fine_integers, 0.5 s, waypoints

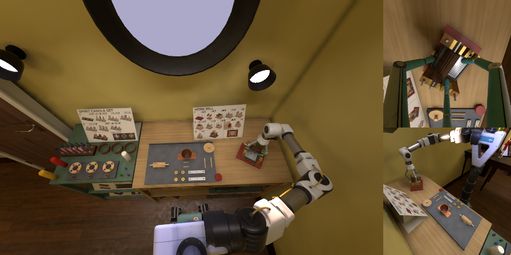R 503 -539 98, 1 1 -100, -84 54 0, 77, tips 0 -45 200, 37 27 198, -38 21 200. Base. Camera 44 -19 1184, 54 -4 -84, -8 -100 -1
50330,-53886,9757,-14935,27492,104,7692,0,-4493,20029,3748,2738,19765,-3803,2057,19972,0,0,0

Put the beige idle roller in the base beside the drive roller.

50320,-53713,12686,-14938,27494,103,7454,0,-4345,19978,3776,2040,19972,-3788,2149,19974,0,7,-1
